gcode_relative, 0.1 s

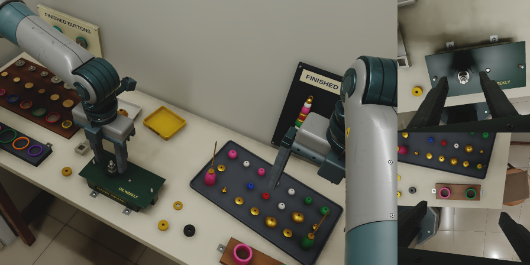R 523 -475 292, 0 0 -100, 0 -100 0, 128. L 483 -31 91, 0 0 -100, 11 -99 0, 56. Camera 136 -456 822, 57 32 -76, 55 -83 7

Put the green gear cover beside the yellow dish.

T1 G91 G1 X0.1 Y0.0 Z0.0
T2 G91 G1 X0.1 Y-0.1 Z-7.5
